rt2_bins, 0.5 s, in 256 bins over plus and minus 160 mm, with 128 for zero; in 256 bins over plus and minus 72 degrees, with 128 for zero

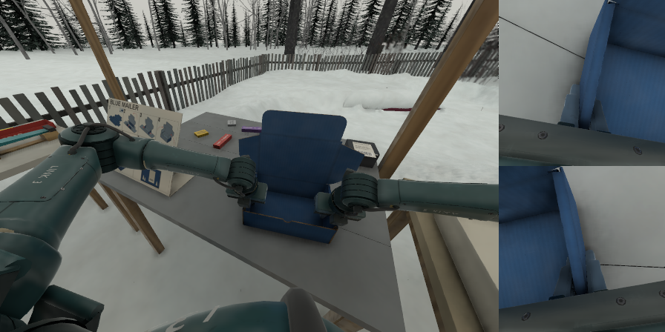R 480 -132 27, 41 1 -91, 2 -100 0, 12. L 476 112 27, 41 0 -91, 1 -100 0, 9. Base. Head 14 37. Camera 111 21 462, 77 20 -61, 25 -97 0

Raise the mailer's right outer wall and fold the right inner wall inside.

0 128 128 131 128 128 127 245 128 128 128 128 128 128 245 128 128 128 128 128
